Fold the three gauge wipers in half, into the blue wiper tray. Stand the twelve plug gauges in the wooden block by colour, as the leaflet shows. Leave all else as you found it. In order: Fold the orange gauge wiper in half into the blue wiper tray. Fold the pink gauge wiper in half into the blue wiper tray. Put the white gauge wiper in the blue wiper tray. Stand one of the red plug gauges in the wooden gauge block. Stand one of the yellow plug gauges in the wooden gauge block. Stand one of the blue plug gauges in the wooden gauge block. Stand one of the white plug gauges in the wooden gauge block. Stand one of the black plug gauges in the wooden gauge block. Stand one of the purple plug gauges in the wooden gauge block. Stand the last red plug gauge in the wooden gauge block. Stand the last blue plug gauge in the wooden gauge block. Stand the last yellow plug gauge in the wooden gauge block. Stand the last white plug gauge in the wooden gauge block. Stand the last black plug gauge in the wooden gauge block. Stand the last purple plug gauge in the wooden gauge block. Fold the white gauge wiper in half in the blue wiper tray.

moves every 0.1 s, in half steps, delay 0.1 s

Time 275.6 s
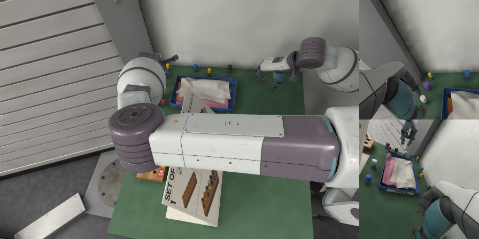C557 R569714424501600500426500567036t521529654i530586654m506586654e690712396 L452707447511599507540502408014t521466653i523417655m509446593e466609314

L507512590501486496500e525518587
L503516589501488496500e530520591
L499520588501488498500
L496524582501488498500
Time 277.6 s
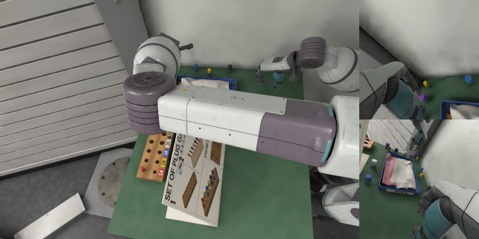C557 R569714424500600500426500567036t521529654i530586654m506586654e690712396 L458709459492600497534500406014t521466653i523418655m509446593e470606332

L506496492498530509500
L506500492498530509500e498484496
L506498492498530509500
L505498494499530507500
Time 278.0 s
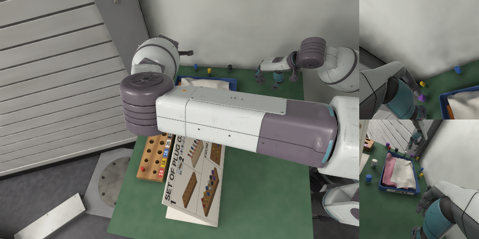C557 R569714424500600500426500567036t521529654i530586654m506586654e690712396 L459709457484599498513500401014t521466653i523418655m509446593e470604330

L503498492499530507500
L501500493499530507500
L501500496501532506500
L501500498501532506500
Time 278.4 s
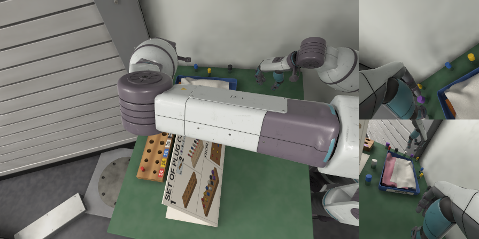C557 R569714424500600500426500567036t521529654i530586654m506586654e690712396 L460708456478597502491500400014t521466653i523418655m509446593e469602329

L503502500501530506500e498512493
L503502502502530504500
L499504507502532504500
L497504510503532505500
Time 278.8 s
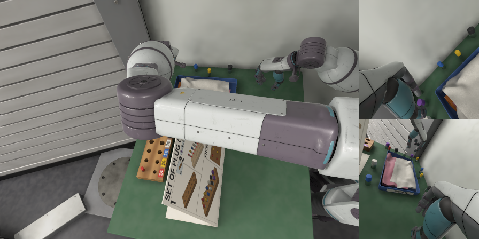C557 R569714424500600500426500567036t521529654i530586654m506586654e690712396 L460709456474596508469500405014t521466653i523418655m509446593e469605327

L499506514503532505500
L496508517502532504500e507546508
L495508522502532504500e510546516
L496510525502532504500e514546521
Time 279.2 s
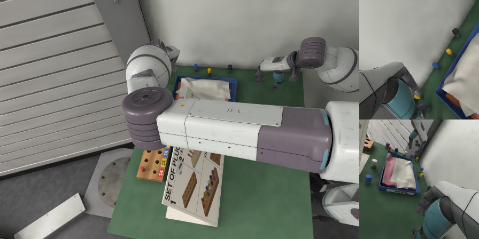C557 R569714424500600500426500567036t521529654i530586654m506586654e690712396 L459710459474595515449500414014t521466653i523418655m509446593e469614327

L494510526503532505500e519546528
L493510528503530502500e521542535
L494510531503530502500e525538543
L494514531503530502500
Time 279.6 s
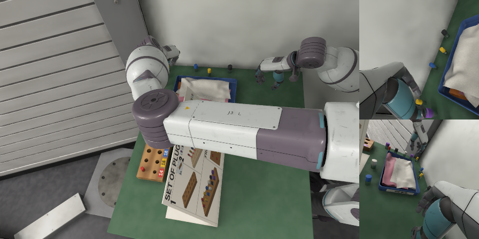C557 R569714424500600500426500567036t521529654i530586654m506586654e690712396 L458711466476594524429500430014t521466653i523418655m509446593e474626334

L494510531503528502500
L492506527502526501500
L494506521500520503500
L496506515500512503500
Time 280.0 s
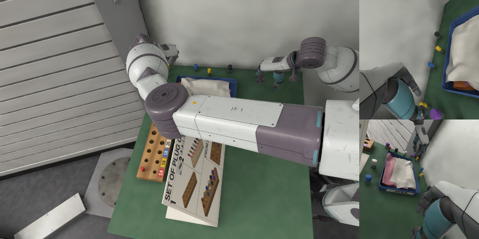C557 R569714424500600500426500567036t521529654i530586654m506586655e689712396 L457713471480593530417500444014t521466653i523418655m509446593e479631343

hold
L500500503500502500500
hold
hold
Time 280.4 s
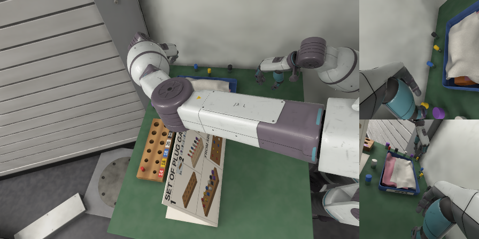C557 R569714424500600500426500567036t521529654i530586654m506586654e690712396 L457714473481593531414500449014t521466653i523418655m509446593e482632347

hold
L498502503
L497504508
L498506509
L500506510500502500500
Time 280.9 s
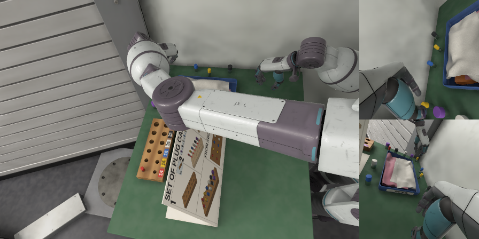C557 R569714424500600500426500567036t521529654i530586654m506586654e690712396 L456715474481593531414500449014t521466653i523418655m509446593e483632349

L498504512
L498504512
L497506510
L498506509500502500500
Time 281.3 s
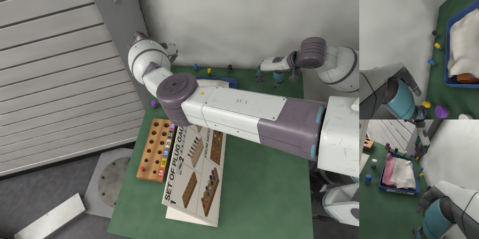C557 R569714424500600500426500567036t521529654i530586654m506586654e690712396 L456716476482593531414500450014t521466653i523418655m509446593e485633353

L498506509
L497506508
L498506509
L498506509
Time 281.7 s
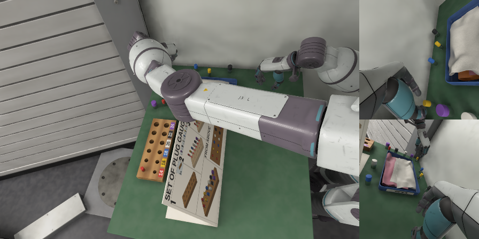C557 R569714424500600500426500567036t521529654i530586654m506586654e690712396 L455717478482593531413500451014t521466653i523418655m509446593e488634356

L498506509
L499508507500502500500
L498510506
L496510505
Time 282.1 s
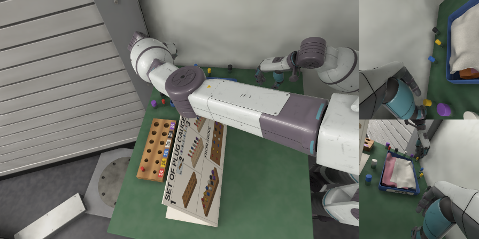C557 R569714424500600500426500567036t521529654i530586654m506586654e690712396 L455719479483593532413500451014t521466653i523418655m509446593e491635361

L498510503
L498510503
L499510502
L500510503
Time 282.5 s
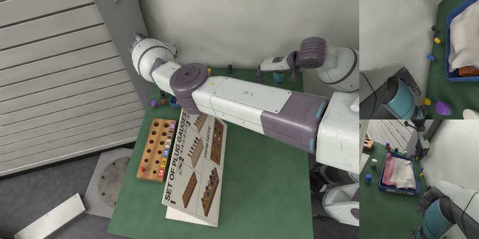C557 R569714424500600500426500567036t521529654i530586654m506586654e690712396 L455721480483593531413500451014t521466653i523418655m509446593e493636363

L500512503
L500512500
L500512500
L498510499
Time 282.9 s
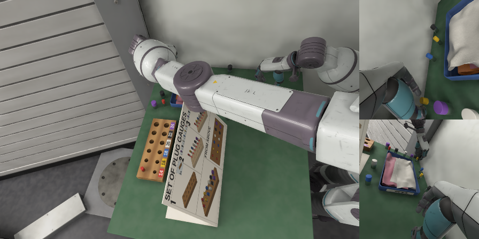C557 R569714424500600500426500567036t521529654i530586654m506586654e690712396 L455723480483593531413500451014t521466653i523418655m509446593e496637365

L500512500
L500512500
hold
hold
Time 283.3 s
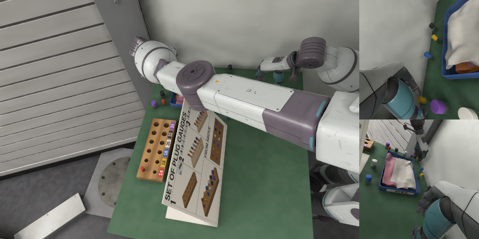C557 R569714424500600500426500567036t521529654i530586654m506586654e690712396 L455725480483593531413500451014t521466653i523418655m509446593e498638367

hold
hold
Lt500498500i500503500
Lt500494500i500506500
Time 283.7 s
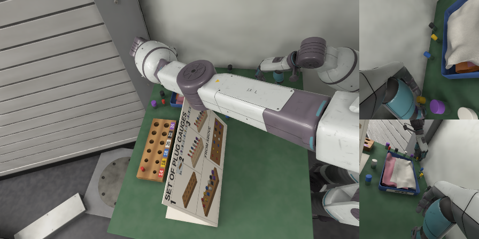C557 R569714424500600500426500567036t521529654i530586654m506586654e690712396 L455725480483593531413500451014t521466653i523418655m509446593e498638367

L503500500i501506500
Lt500495500i501506500
Lt500495500i501506500
Lt500495500i500506500
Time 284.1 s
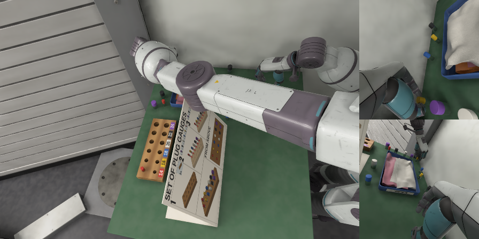C557 R569714424500600500426500567036t521529654i530586654m506586654e690712396 L455725480483593531413500451004t521460653i524425655m509446593e497638366

Lt500499499i500502499
Lt501491497i502510496m500500498
Lt502482494i503518493m500501496
Lt503476492i504523491
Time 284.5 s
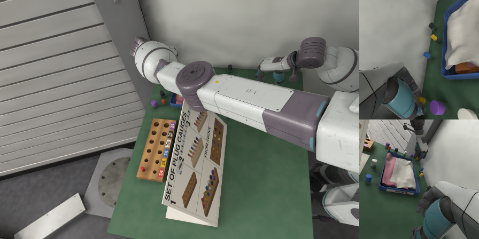C557 R569714424500600500426500567036t521529654i530586654m506586654e690712396 L455725480483593531413500451002t521459653i524428655m509446593e497639366

Lm500500496
Lm500500496
Lt503481494i503519493m500500496
Lt502488496i502512496m500500496
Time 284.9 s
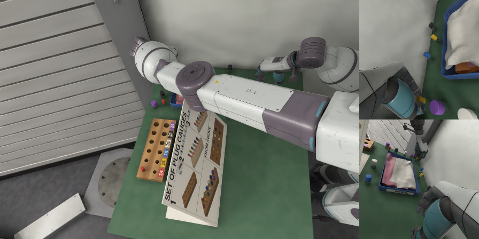C557 R569714424500600500426500567036t521529654i530586654m506586654e690712396 L455725480483593531413500451000t521458653i524429655m509446588e497638366

Lt502491497i502509497m500500496
Lm500500496
Lm500500496
Li501510497m500499497
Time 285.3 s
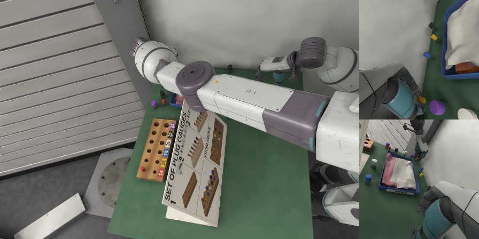C557 R569714424500600500426500567036t521529654i530586654m506586654e690712396 L455725480483593531413500451001t521458653i525428655m509446582e497638366

hold
L500498500m500498498
L498486499
L498470496
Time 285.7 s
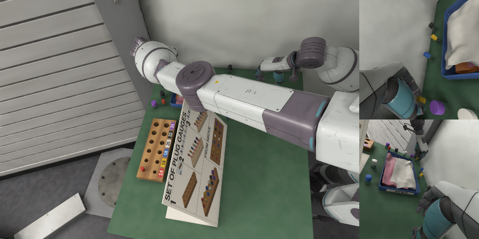C557 R569714424500600500426500567036t521529654i530586654m506586654e690712396 L455725480483593531413500451001t521458653i524428655m509445579e497638366

L500450490e452468451
L503440480
L507438465t502487497i502512496
L511446448500502497500t502485496i502515495
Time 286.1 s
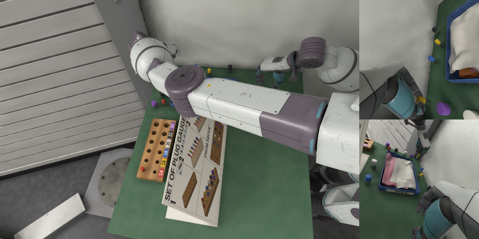C557 R569714424500600500426500567036t521529654i530586654m506586654e690712396 L455716479482593531413499451002t521458653i524428655m509444578e488633357

L506460431502508494500t503483495i503517494
L501472422503512492500t503481494i503519493e456490414
L495488417502512491500t504479493i504521492e464496420
L492490417502512491500t504478492i504522491e470498422
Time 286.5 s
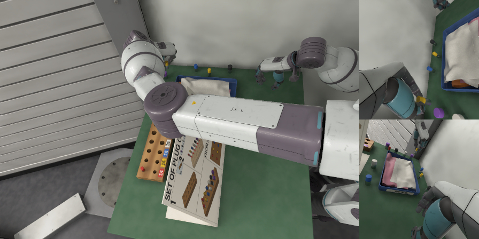C557 R569714424500600500426500567036t521529654i530586654m506586654e690712396 L457707466485593533411502455001t521458653i524429655m509444578e477629339

L489494417501510493500e474502423
L486496418501506496500e479500424
L484498418e481496424
L484500418500502497500t503481494i503519493e483496425
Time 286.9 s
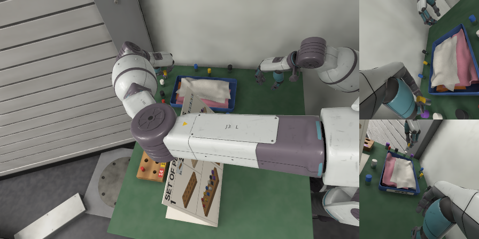C557 R569714424500600500426500567036t521529654i530586654m506586654e690712396 L455706449490593535408505460000t521457653i524429655m509444578e471628322

L484504418t504480493i504521492e485498426
L482504419t503482494i503519493e487498426
L480498420t503479493i503521492e490492426
L482500419t503478492i503522491e493492428
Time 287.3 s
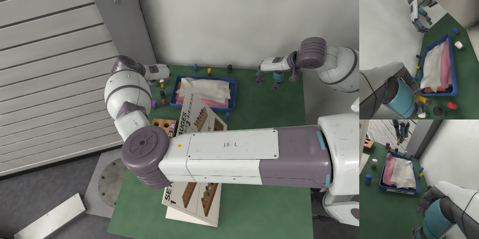C557 R569714424500600500426500567036t521529654i530586654m506586654e690712396 L451706430491593535408506461001t521457653i524429655m509444578e467627302

L482504419t504481493i504520492e496494431
L482502419t503487496i502514495e498494432
L482502419t503491498i502510497e500492433
L482504419e501494434
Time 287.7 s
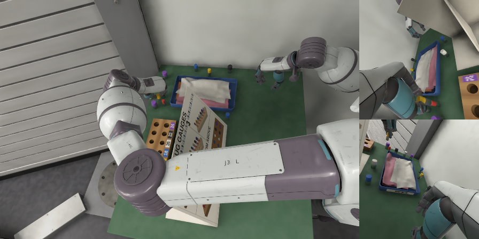C557 R569714424500600500426500567036t521529654i530586654m506586655e690712396 L447706413491593535408506461001t521458653i524429655m509444578e467625287

L482504419e503494436
L482502419e505492435
L482502419e506490438
L482504419e509490441
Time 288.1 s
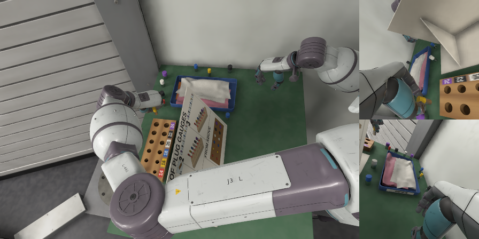C557 R569714424500600500426500567036t521529654i530586654m506586654e690712396 L444707396491593535408506461001t522458653i525428655m509444578e468623273

L482506419e511490442
L481502421e512490443
L482506419e511490445
L484508421e511490448
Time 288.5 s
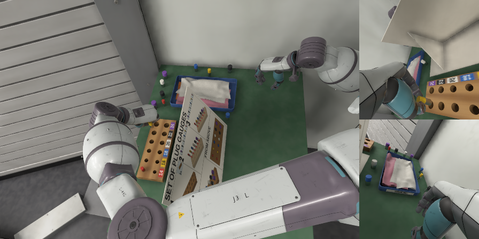C557 R569714424500600500426500567036t521529654i530586654m506586654e690712396 L440708379491593535408506461001t522458653i525428655m509444578e470621261

L481508421e513490449
L481508421e515490453
R500500500 L481514421e515492456
L481516424e514492460
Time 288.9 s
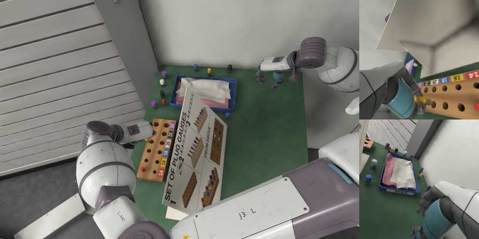C557 R569714424500600500426500567036t521529654i530586654m506586654e690712396 L437710363491593535408506461001t522458653i525428655m509444578e473619251

L484522434e511496470
L487522449
L492526471
L496530489
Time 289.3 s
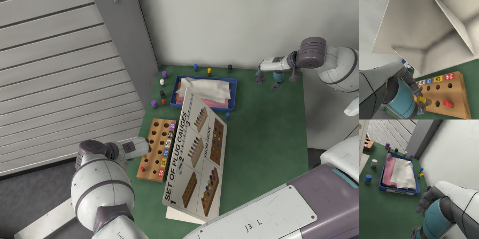C557 R569714424500600500426500567036t521529654i530586654m506586654e690712396 L434713351491593535408506461001t522458653i525428655m509444578e475619246

L499516502t502488496
L502506501t502490497i501510497
hold
hold
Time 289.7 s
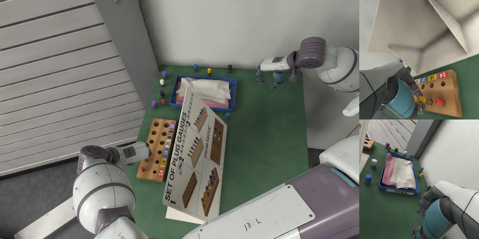C557 R568714424500600500426500567036t521529654i530586654m506586654e690712396 L433717350491593535408506461001t522458653i525428655m509444578e475620247

hold
hold
L500502503
L503502505
L503504505
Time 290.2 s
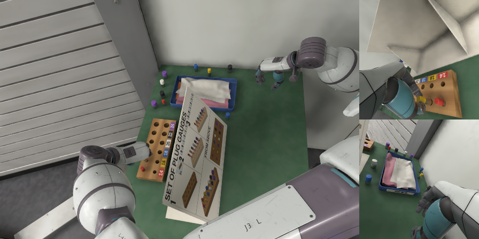C557 R569714424500600500426500567036t521529654i530586654m506586654e690712396 L433717350491593535408506461001t522458653i524428655m509444578e475620247

L500504503
L499506502
L500504500
L500504500
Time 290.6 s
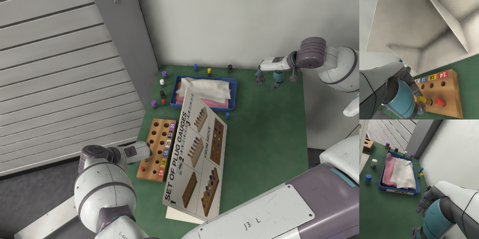C557 R569714424500600500426500567036t521529654i530586654m506586654e690712396 L434719351491593535408506461001t522458653i524428655m509444578e475621247

hold
L500502500
hold
L500502500
L500504500
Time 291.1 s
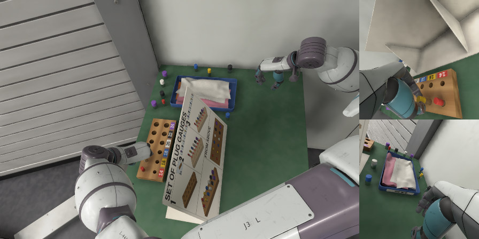C557 R569714424500600500426500567036t521529654i530586654m506586654e690712396 L434719351491593535408506461001t522458653i524428655m509444578e475621247

L500504500
L500504500
L500506500
L500508500
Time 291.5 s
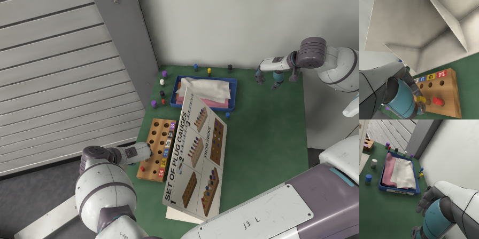C557 R569714424500600500426500567036t521529654i530586654m506586654e690712396 L434720351491593535408506461001t522458653i524428655m509444578e475622248

L500508500
L500510500
L500510500
L500508500
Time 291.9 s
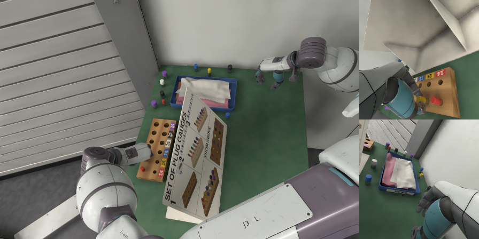C557 R569714424500600500426500567036t521529654i530586654m506586654e690712396 L434722351491593535408506461001t522458653i524428655m509444578e475623249

L500504500t501491497
L500504500
L500504500
hold
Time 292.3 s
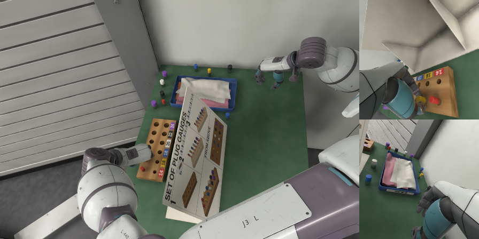C557 R569714424500600500426500567036t521529654i530586654m506586654e690712396 L434723351491593535408506461001t522458653i524428655m509444578e475623249

L500504500
hold
L500500500t501489497i502512496
Lt501487496i502514495
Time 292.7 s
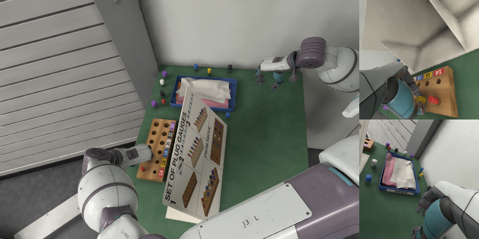C557 R569714424500600500426500567036t521529654i530586654m506586654e690712396 L434723350491593535408506461001t522458653i524428655m509444578e475623249

hold
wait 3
Lt501489497i502511496
Lt501496499i501504499
Lt500501500i500499500
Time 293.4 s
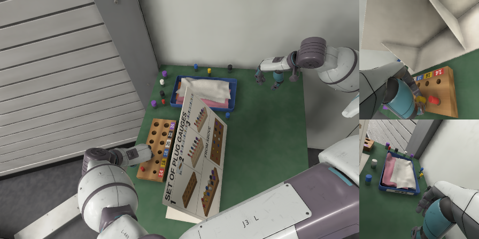C557 R569714424500600500426500567036t521529654i530586654m506586654e690712396 L434723350491593535408506461002t521459653i524428655m509444578e475623249

hold
Lt500501500
Lt500501500i500499500
Lt500502500i499498500
Lt500506500i499492500m500500502
Lm500504505
Lm500501506
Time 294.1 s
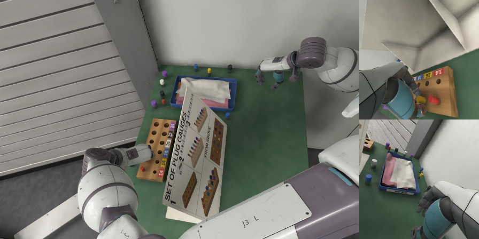C557 R569714424500600500426500567036t521529654i530586654m506586654e690712396 L434723350491593535408506461010t521463653i523422655m509444579e475623249

Lt501500501m500501509
Lm500500507
L500498500t500499500m500500506
L500492500
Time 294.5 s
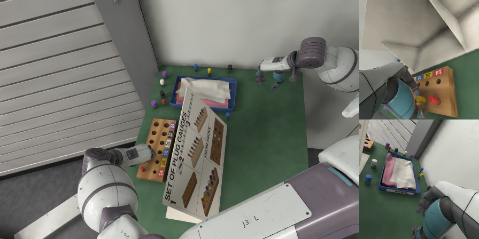C557 R569714424500600500426500567036t521529654i530586654m506586654e690712396 L434723351491593535408506461012t522465654i523419655m509446590e475623249

L500484500m500500503
L500476500m500500502
L500468500
L500468500
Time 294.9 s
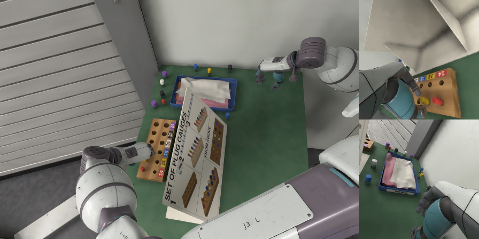C557 R569714424500600500426500567036t521529654i530586654m506586654e690712396 L434719351491593535408506461011t521465653i523419655m509446592e475621247

L501474498
L500486500501500498500
L500494500
hold
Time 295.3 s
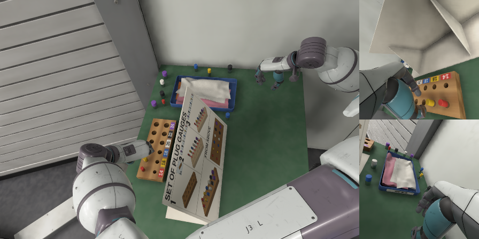C557 R569714424500600500426500567036t521529654i530586654m506586654e690712396 L434715350491593535408506461011t521465653i523419655m509446592e475620246

hold
L502492514t500502500i500499500
L505484532
L512482556497504500500
L515486571
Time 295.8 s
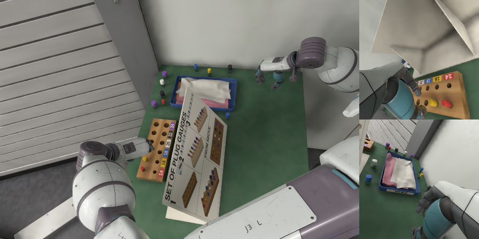C557 R569714424500600500426500567036t521529654i530586654m506586654e690712396 L434713353492593535408506461013t521466653i523418655m509446592e475620247

L518490583497504500500e481508556
L519492589499504502500e480506563
L523494593499506502500
L526496590497506500500
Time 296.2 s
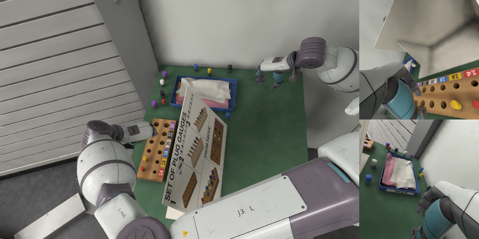C557 R569714424500600500426500567036t521529654i530586654m506586654e689712396 L438711372492594534407505464014t521467653i523418655m509446592e470623262

L529498589497508500500
L527496591499508502500e487510574
L527496591499506502500e489506575
L529498589497506500500e492506578
